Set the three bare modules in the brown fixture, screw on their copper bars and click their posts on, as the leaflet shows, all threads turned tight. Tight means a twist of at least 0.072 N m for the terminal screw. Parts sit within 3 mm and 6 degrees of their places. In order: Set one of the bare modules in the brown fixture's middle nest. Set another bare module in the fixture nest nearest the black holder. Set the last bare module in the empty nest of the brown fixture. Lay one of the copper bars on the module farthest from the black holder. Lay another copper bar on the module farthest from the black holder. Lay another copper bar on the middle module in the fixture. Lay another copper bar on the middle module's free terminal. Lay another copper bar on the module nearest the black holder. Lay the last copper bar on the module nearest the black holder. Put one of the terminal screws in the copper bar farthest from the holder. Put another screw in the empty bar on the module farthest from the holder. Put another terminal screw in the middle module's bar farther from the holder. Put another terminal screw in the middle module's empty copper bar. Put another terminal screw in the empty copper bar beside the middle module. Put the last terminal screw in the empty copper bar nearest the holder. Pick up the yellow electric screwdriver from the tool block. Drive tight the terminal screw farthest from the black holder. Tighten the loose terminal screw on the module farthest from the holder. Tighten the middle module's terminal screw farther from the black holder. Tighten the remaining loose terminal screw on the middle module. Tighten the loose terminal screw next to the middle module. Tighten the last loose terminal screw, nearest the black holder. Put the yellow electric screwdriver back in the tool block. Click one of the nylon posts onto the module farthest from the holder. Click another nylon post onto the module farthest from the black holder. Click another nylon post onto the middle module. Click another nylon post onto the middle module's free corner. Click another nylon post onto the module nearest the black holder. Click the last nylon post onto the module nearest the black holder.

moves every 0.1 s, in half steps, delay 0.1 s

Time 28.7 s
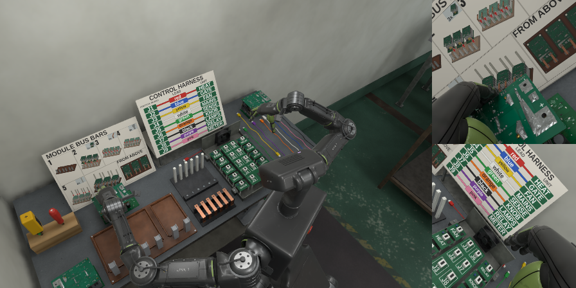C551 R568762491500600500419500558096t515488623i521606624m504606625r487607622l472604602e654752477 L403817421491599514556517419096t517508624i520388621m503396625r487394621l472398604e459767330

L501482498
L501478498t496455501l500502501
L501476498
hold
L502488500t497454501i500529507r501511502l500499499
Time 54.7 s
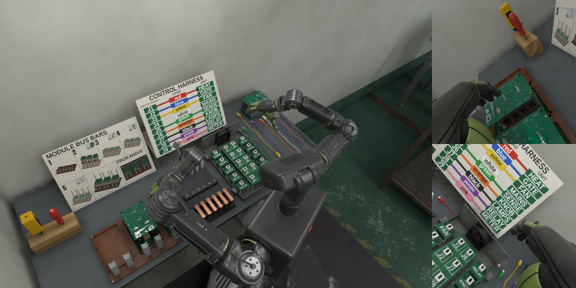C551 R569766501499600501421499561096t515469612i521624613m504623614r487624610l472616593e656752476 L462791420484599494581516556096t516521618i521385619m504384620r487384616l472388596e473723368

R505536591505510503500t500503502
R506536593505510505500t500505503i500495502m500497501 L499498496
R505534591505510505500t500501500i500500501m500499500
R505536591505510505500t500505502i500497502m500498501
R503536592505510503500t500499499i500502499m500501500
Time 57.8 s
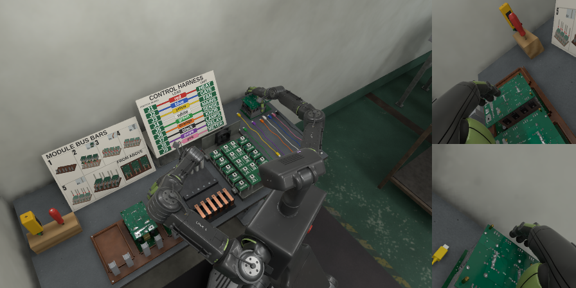C551 R575818585491599513444484581096t515474615i521620615m504621616r487621613l472616593e627756493 L462791420484599494581516556096t516521618i521385619m504384620r487384616l472388596e473723367

R501496496
hold
Rt500501502i500495504m500495504r500495504l500495504
Rt500504503
Ri500495504r500495504l500495504
Rt500504502i500493504m500494503r500494504l499491506
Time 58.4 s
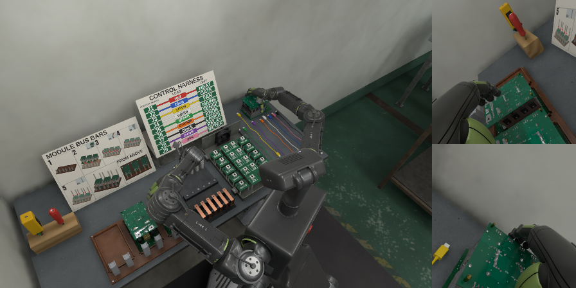C551 R575819585491599513444484581096t515476617i521616618m504617620r487617616l473610599e627757493 L462791420484599494581516556096t516521618i521385619m504384620r487384616l472388596e473723367

Ri500493504m500494503r500494503l499492505
Rt500502501i500493504m500495503r500493503
Rt500503502i500499501m500496503r500494503l500495503
Rt500503502i500499500m500496503r500495502l500495503
Rt500505503i500498500m500495502r500496501l500495502
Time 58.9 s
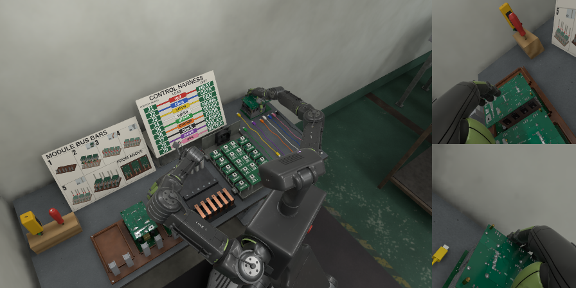C551 R574818585491599514444483581096t515481619i521614621m504610624r488608621l472599605e627756493 L462791420485599494581516556096t516521618i521385619m504384620r487384616l472388596e473723367

Rt500506503i500498500m500494501r500495500
Rt500506503m500494500r500494500l500494502
Rt500501500m500495500r500499500l500494502
Rt501503501i500496501m500499500r500498501l499503499
Rt501523506i500486505m500496501r500496501l499506497
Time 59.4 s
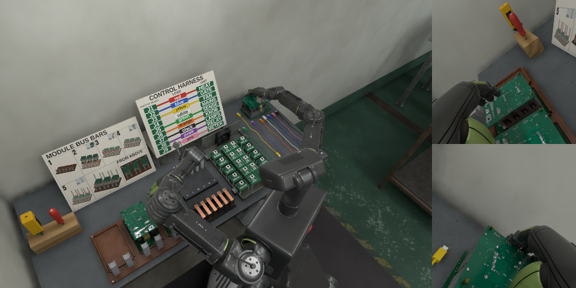C551 R574818585491598515444483581096t514478619i521612622m504604625r488605621l473594607e627756493 L462791420484599494581516556096t516521618i521385619m504384620r487384616l472388596e473723367

Rt501544508i500478507m500492501r500494501l499507497
Rt502556506i500471508m500487501r500493502l499504498
Rm500485500r500491502l500502499
Rt501544501i499469507m500483500r501488503
Rm500482501
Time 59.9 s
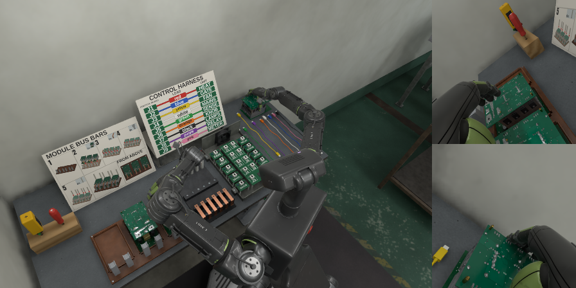C551 R575818585490598514444483581096t515492624i521611622m504604625r487606621l472600605e627756493 L462791420484599494581516556096t516521618i521385619m504384620r487384616l472388596e473723367

hold
hold
hold
R501502496
R501498496
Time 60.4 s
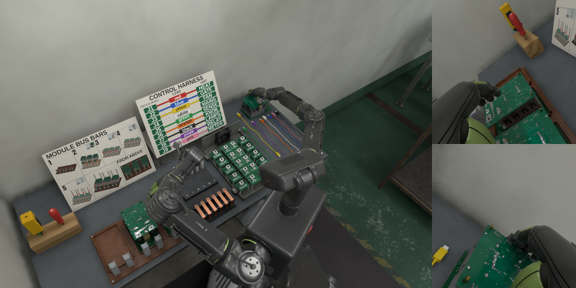C551 R575818585490598515444482581096t515492623i520610622m504604625r488606621l473599605e627756493 L462791419484599494582516556096t516521618i521385619m504384620r487384616l472388596e473723367

R499492496498500499500
R499486496
R501482496t499541501
R501480496
Rt496541501i501470507m501483500
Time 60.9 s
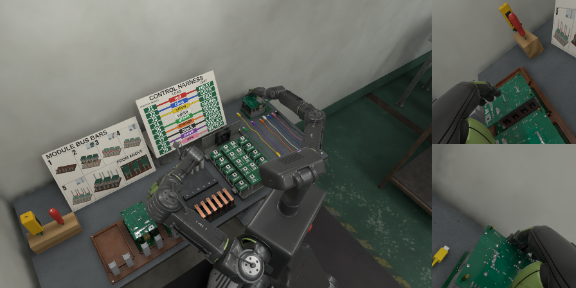C551 R574817584490599513443483581096t517492624i520610622m503604626r487606621l473599605e628756493 L462791420484599494582516556096t516521618i521385619m504384620r487384616l472388596e473723367

hold
hold
hold
R501478496
R502462493
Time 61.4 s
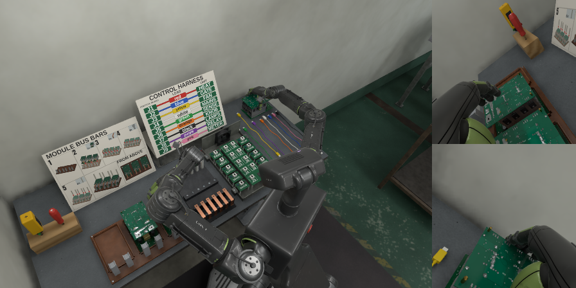C551 R575816585490599513443484581096t515491623i521609623m503604626r487606621l473599605e628756493 L462791420484599494581516556096t516521618i521385619m504384620r487384616l472388596e473723367

R505434488
R506418484
R506412480i499472506m502483500
R504416472
R504422456
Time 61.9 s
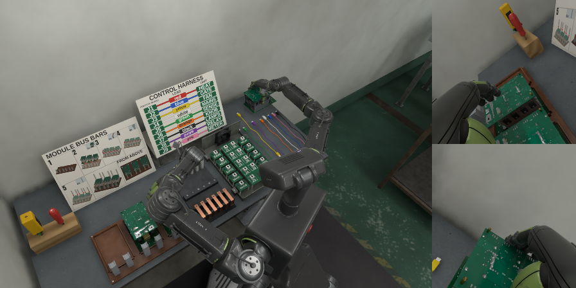C551 R576797581490599514444483581094t514492624i521599626m504603626r488603622l473599605e635752490 L462791420484599494581516556096t516521618i521385619m504384620r487384616l472388596e473723367

R504432439t503547500i499477502m500483499r500495501l500498501
R505450427t506535486i500472490m499474495r500499499l500489504
R504460423t501505500i501484497m499492500r499501498l500491503
R502476446t499499501i501480496m500495500l500499501
Rt498487506i501497501m500498502r499498499l500495501
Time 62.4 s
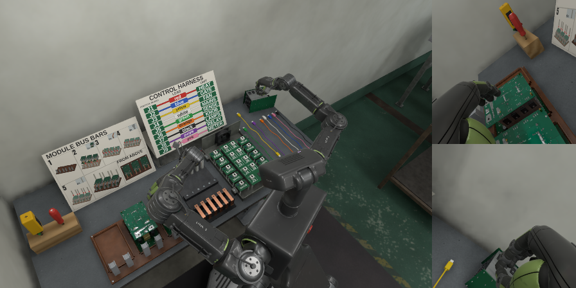C551 R577783565490598515444482581011t516541623i521558626m504576625r488596622l473591608e647751483 L462791419484599494581516556096t516521618i521385619m504384620r487384616l472388596e473723367

Rt499497502i500493500m500496501r500495500l500491501
R500498498500500500500i500496499m500495500r500495500l500491501
Rt500503500m500494500r500495500l500494500
Rt500504500m500494500r500495500l500495500
Rt500504500m500495500r500495500l500494500
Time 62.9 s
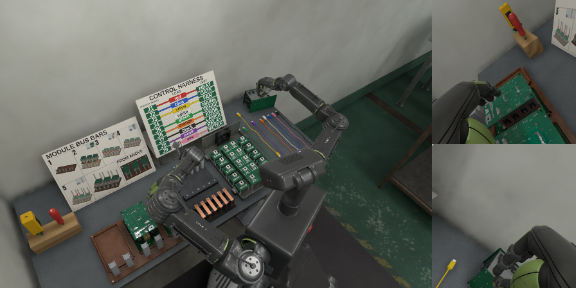C551 R577783565490598514444483581007t515538625i521551625m504569626r487590621l473582609e647751483 L462791420485599494582516556096t516521618i521385619m504384620r487384616l472388596e473723367

Rt500504500m500494500r500495500l500494500
Rt501500500i500502501m500492500r500489501l499489501
R500494498t500484499i501520501m500505499r500486500l500495500
R501490496t501473499i501529500m500519499r500499500l500510500
R501490496t500462499i500536499m500528500r500516499l499523498
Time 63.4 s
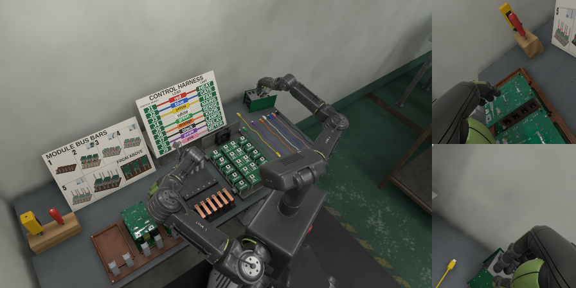C551 R577783565490598514444483581024t515529625i522567627m504569625r487576622l473574609e647751483 L462791420484599494581516556096t516521618i521385619m504384620r487384616l472388596e473723367

Rt500461499i499538498m500532501r500530500l498529494
Rt500465495i499534494m500534496r500530496l499527488
Rt500477494i500522494r500520496l501517490
Ri500509495m500514496r500510496l501509494
Ri500507497l500506496
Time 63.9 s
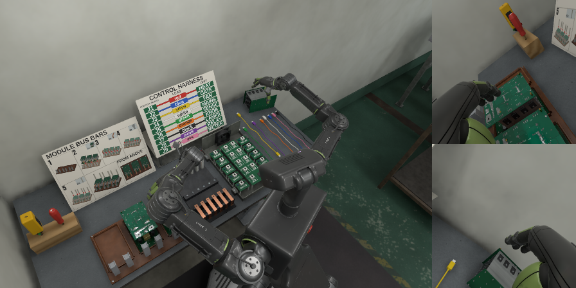C551 R577782565490598514444483581096t515484621i521608623m504611622r487611619l472607601e647751483 L462791420484599494581516556096t516521618i521385619m504384620r487384616l472388596e473723367

Rl499504497 B499498500
Ri500505497 B497491500
Ri500501499 B494482500
Ri500499500 B490472500
Ri500499500 B487464500
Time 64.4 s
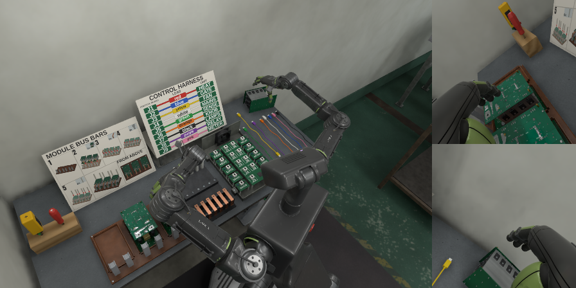C551 R580782567491598515444483581096t515481619i521614620m504613622r487613618l472611597e650751485 L466791422485599494582516556096t516521618i521385619m504384620r487384616l472388596e476723370

B484458500
B482453500
B481449501
B481446501
B480444500
